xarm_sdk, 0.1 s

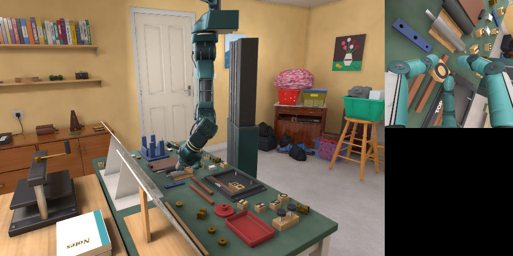R 210 282 111, 2 -70 -71, -83 -41 38, 35, tips 0 -28 153, 20 12 152, -23 13 153. Base. Camera 284 1223 526, -10 -96 -26, -99 11 -3
arm.set_servo_cartesian([209.9, 281.5, 110.9, 151.6, -36.3, -46.2])
arm.set_gripper_position(204)
arm.move_thumb(0.0, -27.8, 153.1)
arm.move_index(20.2, 11.7, 152.0)
arm.move_middle(-23.3, 13.5, 152.8)
base.move(0.0, 0.0, 0.0)

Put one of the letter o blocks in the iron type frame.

arm.set_servo_cartesian([159.2, 296.2, 99.0, 150.0, -37.4, -40.6])
arm.set_gripper_position(188)
arm.move_thumb(0.0, -25.3, 152.5)
arm.move_index(19.8, 11.5, 151.6)
arm.move_middle(-20.8, 11.4, 151.9)
